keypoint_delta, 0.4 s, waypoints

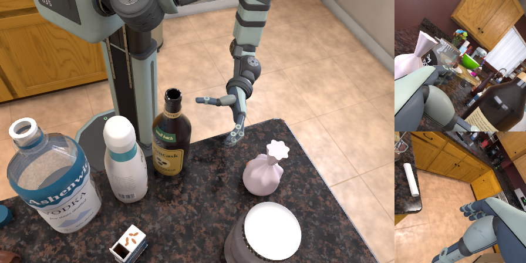R -459 354 369, 0 100 0, -52 0 -85, 81, tips 13 -10 103, 18 89 104, 3 90 105, -11 90 102. L 85 560 406, -85 0 -53, -53 -1 85, 81, tips 13 22 97, 18 -101 97, 3 -101 98, -11 -101 96. Camera 703, 8 83 55, 100 -9 0

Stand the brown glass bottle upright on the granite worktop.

done
